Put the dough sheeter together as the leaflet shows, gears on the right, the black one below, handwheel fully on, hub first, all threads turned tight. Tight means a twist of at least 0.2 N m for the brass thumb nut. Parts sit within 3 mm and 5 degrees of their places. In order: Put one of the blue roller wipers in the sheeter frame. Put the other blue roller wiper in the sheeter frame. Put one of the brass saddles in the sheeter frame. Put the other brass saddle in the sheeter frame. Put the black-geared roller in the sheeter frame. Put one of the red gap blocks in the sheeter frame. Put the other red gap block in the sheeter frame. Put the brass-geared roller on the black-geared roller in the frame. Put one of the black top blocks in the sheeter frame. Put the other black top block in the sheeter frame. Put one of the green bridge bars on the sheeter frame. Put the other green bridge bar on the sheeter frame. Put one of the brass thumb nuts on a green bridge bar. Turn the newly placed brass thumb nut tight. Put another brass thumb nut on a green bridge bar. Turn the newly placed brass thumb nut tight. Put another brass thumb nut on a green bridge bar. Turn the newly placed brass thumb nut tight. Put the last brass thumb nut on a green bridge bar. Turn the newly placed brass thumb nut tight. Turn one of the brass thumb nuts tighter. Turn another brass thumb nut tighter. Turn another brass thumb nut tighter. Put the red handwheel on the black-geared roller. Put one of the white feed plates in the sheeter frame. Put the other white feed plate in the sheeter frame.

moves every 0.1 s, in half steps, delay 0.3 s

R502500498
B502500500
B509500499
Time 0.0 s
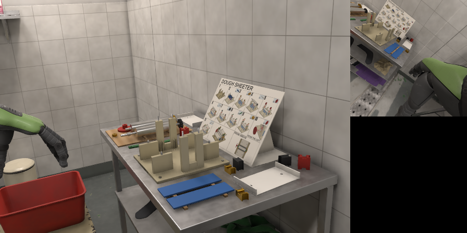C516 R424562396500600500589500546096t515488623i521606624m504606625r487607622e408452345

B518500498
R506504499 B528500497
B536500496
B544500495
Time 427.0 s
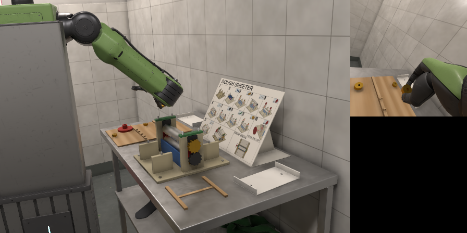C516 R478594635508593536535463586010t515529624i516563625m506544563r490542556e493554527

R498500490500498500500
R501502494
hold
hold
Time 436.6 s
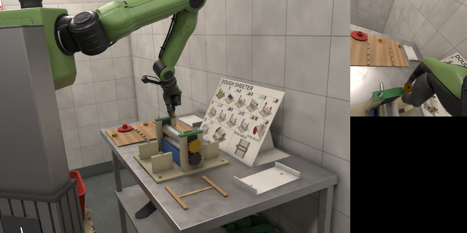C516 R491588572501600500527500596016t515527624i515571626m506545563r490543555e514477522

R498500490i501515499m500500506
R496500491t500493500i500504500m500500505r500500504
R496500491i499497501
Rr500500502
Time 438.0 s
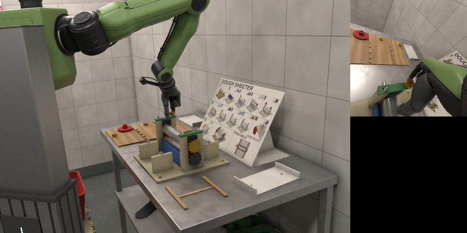C516 R490588568501600500528500596047t515504624i515589625m506543574r490541566e516479518

hold
R498498490502502498500
R496498482502504498500
R504500479503506495500
R511502477503508493500
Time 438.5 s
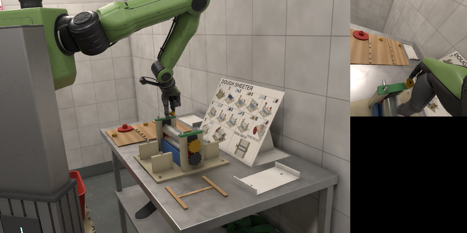C516 R490588568501600500528499596047t515504624i515589625m506543574r490541566e516479518

R508502472500508492500
R499502467501506494500i500495501
R486500470498504498500i500493501
R477498476i501492501
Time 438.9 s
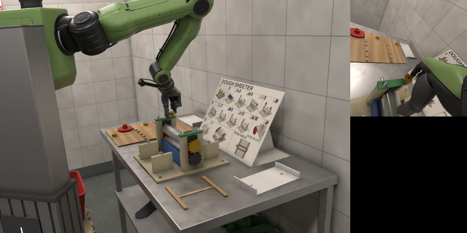C516 R492588565505600502533496594050t515504624i515593625m506543574r490541566e518482514

R469498488497496505500i502491501
R467498501496490509500i504493501
R470498514496488511500
R487498527497490507500i503501500
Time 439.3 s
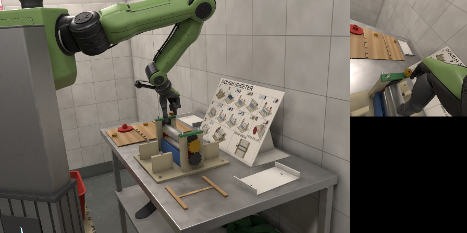C516 R490588560507600501536496593048t515504624i512590625m506543574r490541566e519484511

R502500528497492505500i501505500
R516500525i500508500
R524500515502500500500i499508499
R530502506505504495500i498508499
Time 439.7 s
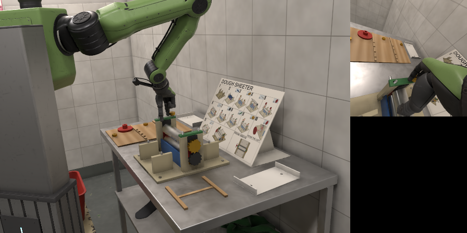C516 R485588563501600499529501596044t515504624i517583626m506543574r490541566e517481516

R532504495507508492500i496507499
R524504480505510493500i497502500
R512502471503508493500i497498500
R497500468501506494500i499497500
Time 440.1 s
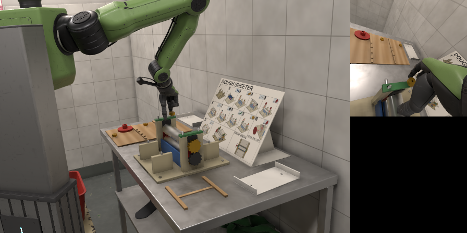C516 R490588567503600501530498595050t515504624i517594625m506543574r490541566e517481516

R484498473497504497500i499495500
R475498479i501494501
R471498490497496505500i502493501
R469498500496490509500i503493501
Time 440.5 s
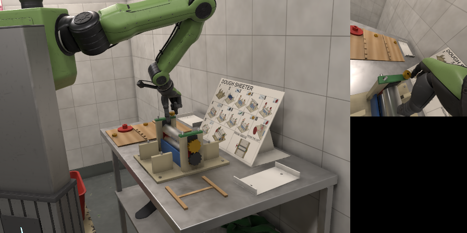C516 R492588562507600502534496594050t515504624i513595624m506543574r490541566e519484510

R468498513496488511500i504495501
R467498526494486511500i505496501
R486498538495488505500i504502501
R505500534498492502500i503507500
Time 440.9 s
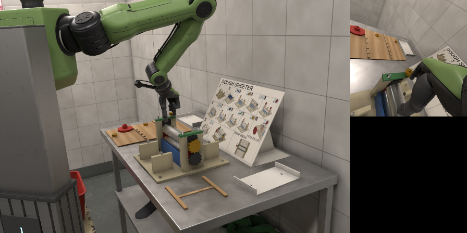C516 R489588559504600501535498594046t515504624i512586625m506543574r490541566e519484512

R527502519502498500500i501509500
R533504503503502497500i499505500
R529502490505506493500i498503500
R520502479504508491500
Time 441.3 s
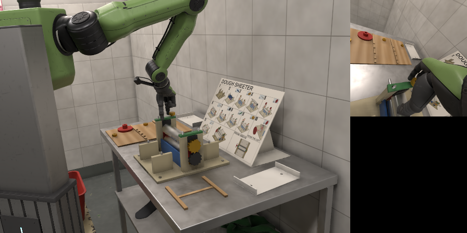C516 R487588567500600499528501596046t515504624i518587626m506543574r490541566e516479519

R506500472502508491500i498497500
R497500468501508494500i497495500
R487500470498504498500i498492500
R477498476i499490501
